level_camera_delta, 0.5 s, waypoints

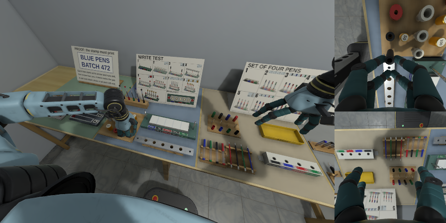R 381 314 216, 0 100 0, -97 0 26, 112, tips 19 -66 131, 19 66 131, -19 66 131, -19 -66 131. L -186 497 281, 0 100 1, 26 -1 97, 13, tips 19 14 131, 19 -16 131, -19 -4 131, -19 8 131. Base. Head 15 50. Camera 569, 0 77 64, 100 0 0

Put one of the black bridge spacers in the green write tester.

R500500500500500500500i500500500m500500500r500500500 L540430550500500500487t500489496i500517493m500515492r500485493 B500500500 E500500
